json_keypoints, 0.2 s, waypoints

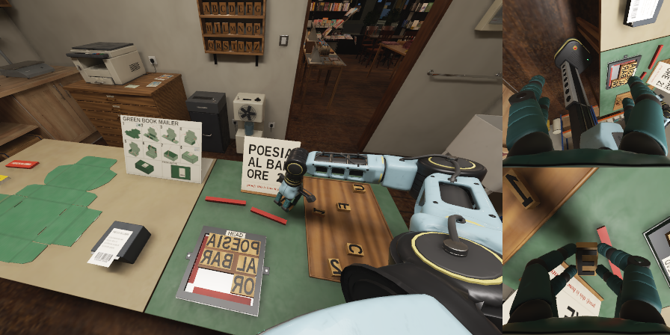R 406 -322 93, 0 -1 -100, -30 95 -1, 27, tips 18 -20 131, 19 23 131, -19 22 131, -19 -21 131. L 245 433 349, 0 -39 -92, 72 -64 27, 112, tips 19 66 131, 19 -66 131, -19 -66 131, -19 66 131. Base. Camera 126 -34 655, 65 -30 -70, -42 -91 0
{"right": {"points": [406.1, -320.1, 212.5, 412.9, -343.9, 92.8, 399.0, -299.4, 92.3], "thumb": [18.5, -20.2, 130.8], "index": [18.6, 22.6, 131.0], "middle": [-18.6, 21.7, 130.7], "ring": [-18.6, -21.4, 130.7]}, "left": {"points": [245.8, 479.4, 459.9, 292.8, 390.4, 367.2, 198.1, 474.8, 331.7], "thumb": [18.6, 66.1, 131.0], "index": [18.6, -66.1, 131.0], "middle": [-18.6, -66.1, 131.0], "ring": [-18.6, 66.1, 131.0]}, "base": [0.0, 0.0, 0.000]}

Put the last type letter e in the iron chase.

{"right": {"points": [399.6, -232.3, 212.1, 400.0, -248.3, 92.1, 397.2, -216.4, 92.1], "thumb": [18.5, -10.2, 127.5], "index": [18.6, 6.7, 126.1], "middle": [-18.6, 7.6, 126.0], "ring": [-18.6, -7.4, 126.1]}, "left": {"points": [245.7, 479.7, 459.7, 292.7, 390.5, 367.1, 198.1, 474.8, 331.5]}, "base": [0.0, -0.1, 0.000]}
